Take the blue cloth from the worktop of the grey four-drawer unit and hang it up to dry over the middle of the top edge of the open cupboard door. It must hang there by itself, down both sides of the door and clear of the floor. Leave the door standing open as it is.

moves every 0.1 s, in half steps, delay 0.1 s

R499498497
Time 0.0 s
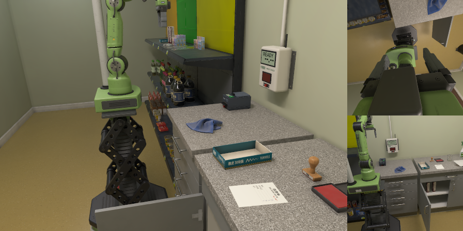C520 R486506626500600500521500402094e427473624

R503510491500502500500
R510526480500506500493
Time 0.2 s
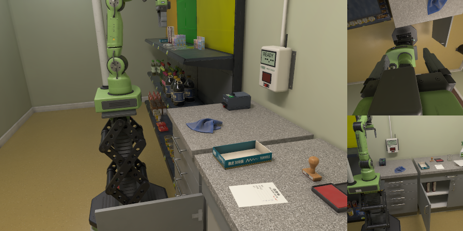C520 R487506626500600500521500402094e427473624

R520548465500510500500
R529566451500514500495
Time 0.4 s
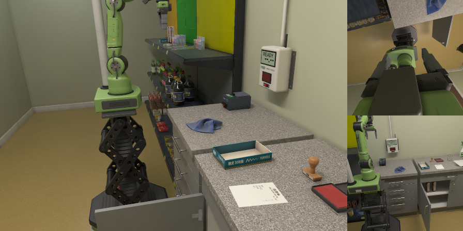C520 R488509624500600500519500402087e427473624

R535576445500516500500
R536580443501516498495
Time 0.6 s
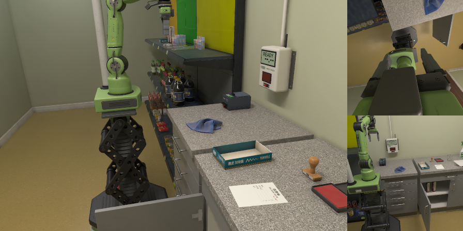C520 R492518618499600500512500401082e428473623

R536582443501516498500
R536580443501518498495
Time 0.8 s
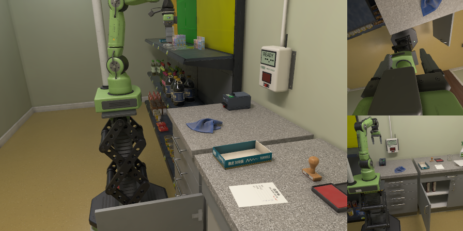C520 R496527612500600500507500400077e431473623

R536580443500518500500
R536582443498518499496
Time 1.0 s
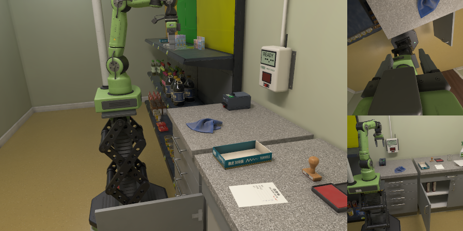C520 R500536607500600500500500400072e435474621

R536584443499516497500
R534584444501516498496
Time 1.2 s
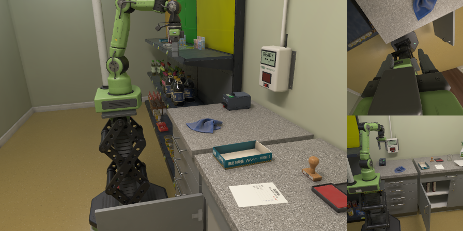C520 R504545601499600500494500400068e441475619

R533584446500516500500
R535586447498516499497
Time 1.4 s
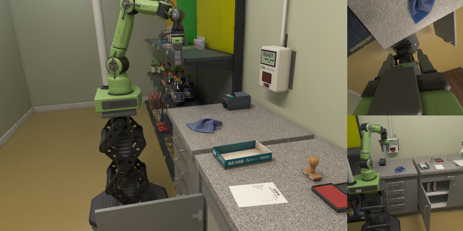C520 R507554595499600501488501401064e447477617

R534586449499516497500
R532586450499518497497
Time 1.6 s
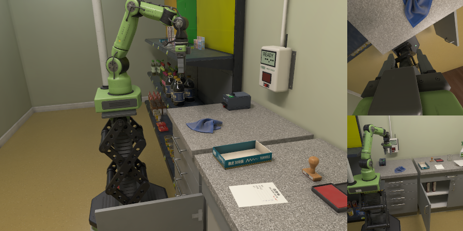C520 R511564589499600500482500402061e454481614

R529588451501516498500
R528590455501516498500
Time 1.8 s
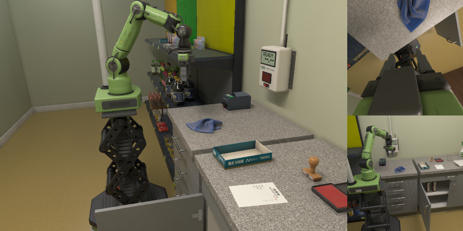C520 R515573584500600500476500403058e460485610

R529592457498516499500
R528592459498516499497
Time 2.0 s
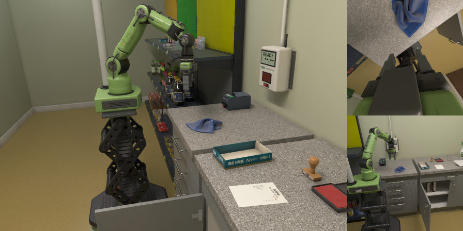C520 R518583579500600501470500405058e467490606

R525592462499514497500
R521590465501514498500
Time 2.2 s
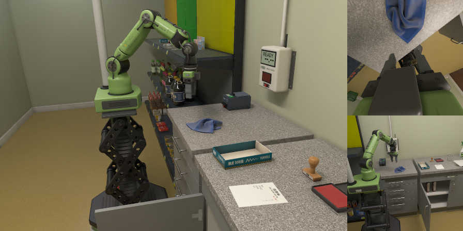C520 R520591576499600500466500406055e473496602

R519576473501512498500
R513558481499508497500
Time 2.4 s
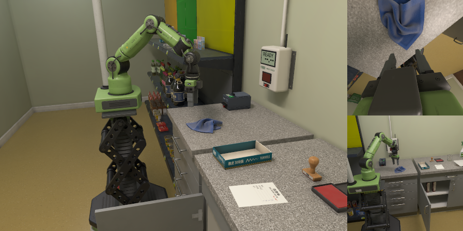C520 R523603572499600501460500408055e478502598

R505532491
R501512498500502500500
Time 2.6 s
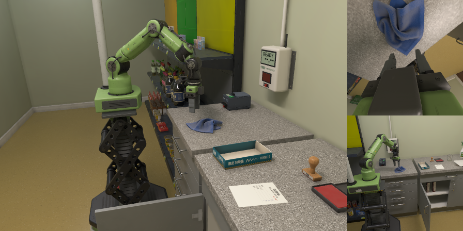C520 R524609570500600500458500409055e481507596

hold
hold
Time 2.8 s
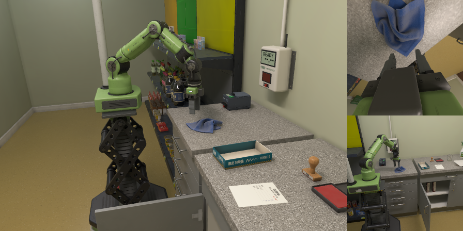C520 R524610570500600500458500409055e481509595

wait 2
R497496501
R497494501
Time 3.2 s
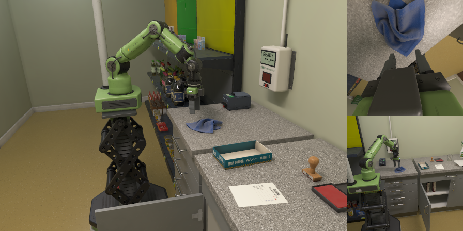C520 R524610570500600500457500409055e481509595

R497494501
hold
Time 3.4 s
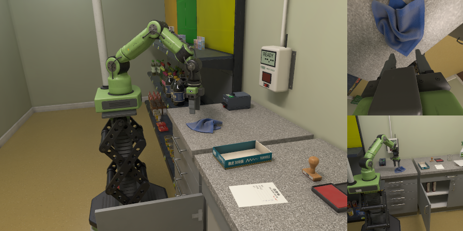C520 R524609570500600500457500409055e481509595

hold
R495516502
R494536504500502500500
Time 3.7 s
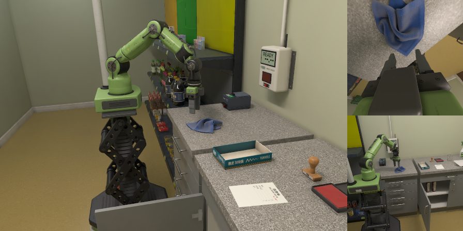C520 R524609570500600500458500409055e481508595

R493554506
R493564506500502500500
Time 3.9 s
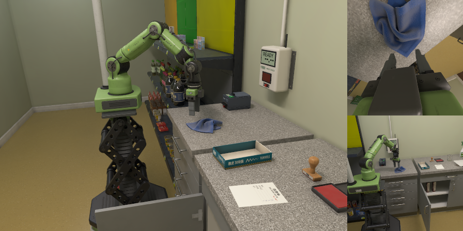C520 R524613570500600500457500410055e482510595

R494558504
R496544500
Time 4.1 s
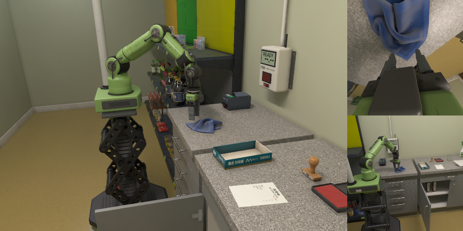C520 R523620571499600500456500410055e485514594

R497532501
R497522501
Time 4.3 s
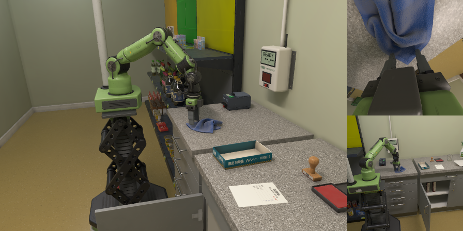C520 R523625571499600500456500410055e486518593

R497510501
hold
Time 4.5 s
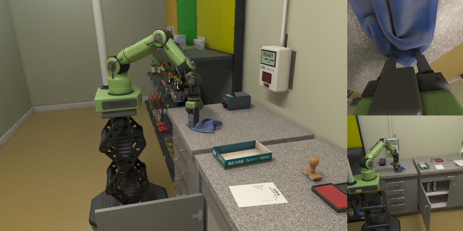C520 R523628571500600500456500410055e487520593

hold
R498502499500500500490
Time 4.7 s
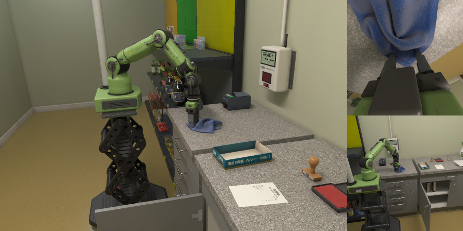C520 R523628571500600500456500410055e487520593

R498502499500500500490
R498502499500500500490
hold
R497502501500500500490
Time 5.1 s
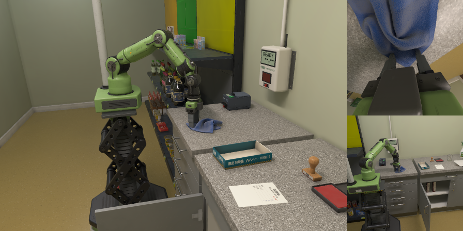C520 R523628571500600500456500410050e487520593

R497502501500500500490
R497502501500500500490
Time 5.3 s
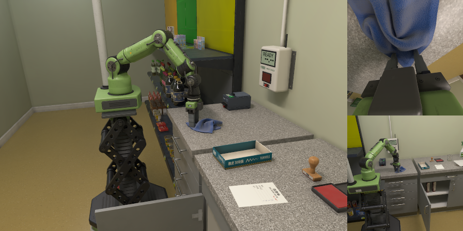C520 R523628571500600500456500410043e487520593

R497502501500500500490
R497502501500500500490
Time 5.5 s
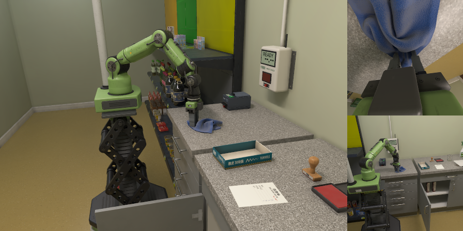C520 R523628571500600500456500410034e487520593

R497502501500500500490
R496502499500500500490
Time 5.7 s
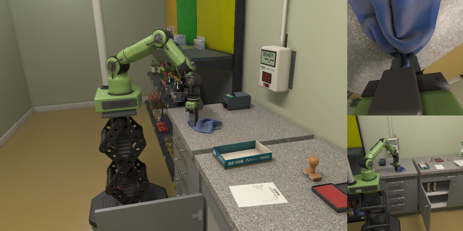C520 R523628571500600500456500410024e487519593

R496502499500500500492
R496502500502500501493
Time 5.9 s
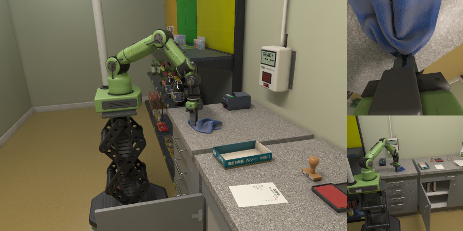C520 R523628571500600500456500410015e487519593

R497502501
hold
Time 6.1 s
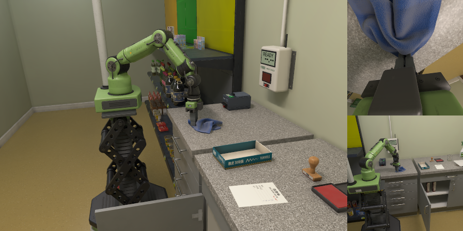C520 R523628571501600500456500410008e487519593

hold
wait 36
R497480501
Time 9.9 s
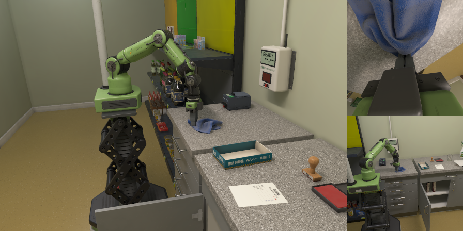C520 R523628571500600500456500410008e487520593

R498454499500502500500
R497426497499504497500
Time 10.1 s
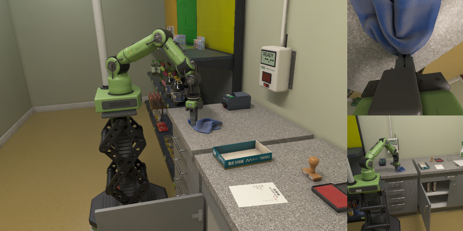C520 R523625571500600500456500410007e487519593

R495406492498506495500
R494396483496512492500
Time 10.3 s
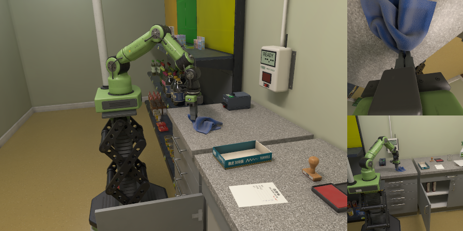C520 R523617571501600500455500411007e484514594

R494396476495518490500
R492400469494522487500
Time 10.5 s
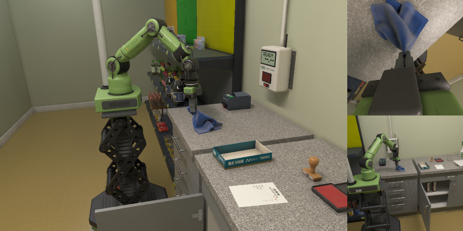C520 R523606569505600498450501413007e479506595

R492402465494526483500
R491410460494528483500
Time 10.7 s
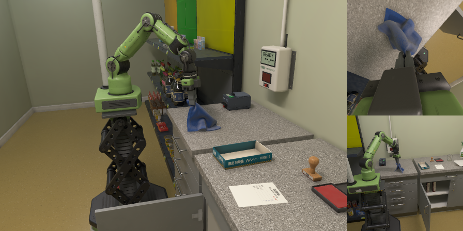C520 R522596565510599495443502418007e474500596

R492418459494528483500
R493424461494528483500
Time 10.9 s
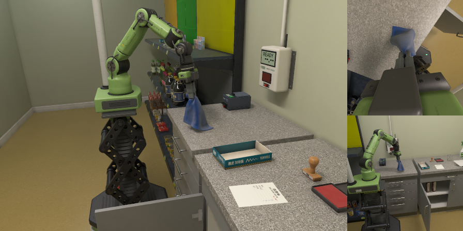C520 R521589562514599492437503423007e468494597

R492430463494526483500
R493442472495522485500
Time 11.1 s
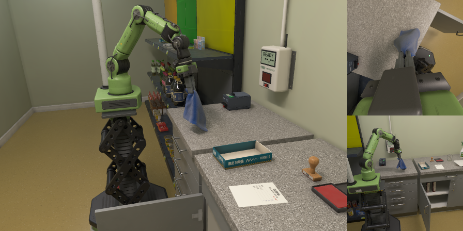C520 R521579557521597487428507431007e464491598

R493458478495516490500
R495478490
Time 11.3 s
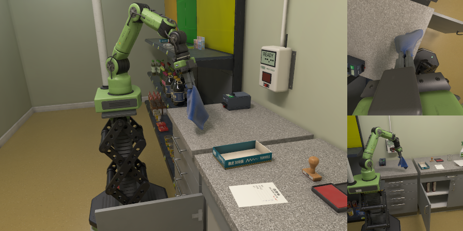C520 R520573554525596484423509437007e460488598

hold
R500498500
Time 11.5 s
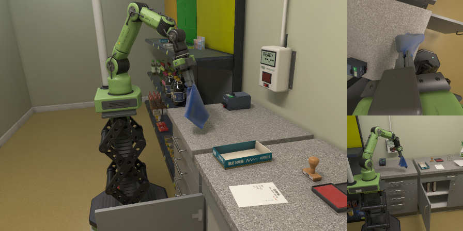C520 R520572553525595483422510438007e459487599

hold
R497498501501500498500
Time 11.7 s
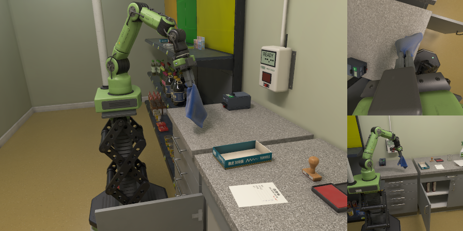C520 R520572553525595483422509438007e459487599

hold
hold
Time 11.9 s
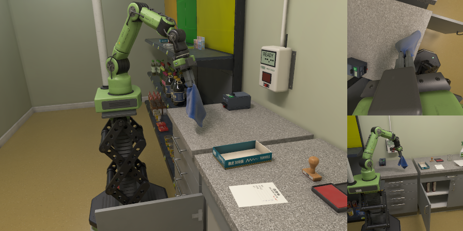C520 R520572553526595483422510438007e459487599

R490498486498502499500
R479498464496506500500
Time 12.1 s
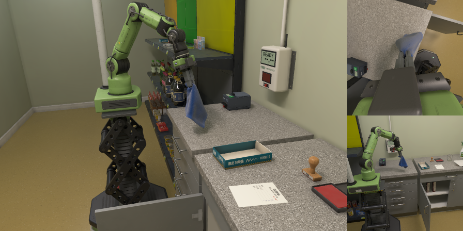C520 R520572553526595483422510438007e459487599

R465500438492510499500
R455500415490512498500
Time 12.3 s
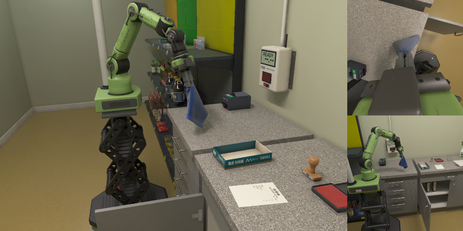C520 R518572548525595480421509440007e459487598

R447502401488516498500
R444504398488516498500
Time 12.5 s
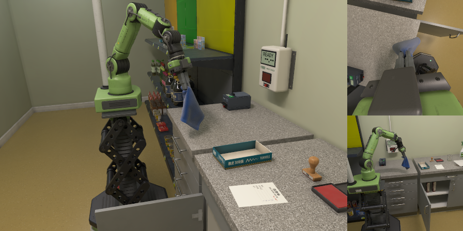C520 R513572538525594475418507444007e458488596

R446510399486516497500
R445516401486516497500
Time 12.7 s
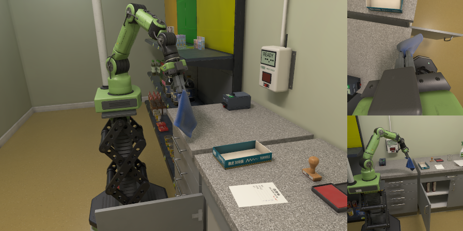C520 R507573527524592470415505448007e457489592

R445522401488516498500
R446528403488516498500
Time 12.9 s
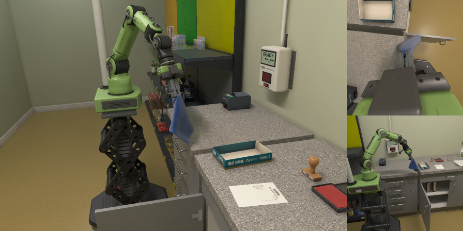C520 R502576517523590464412504453007e457491587

R448536406488516498500
R451542409488514498500
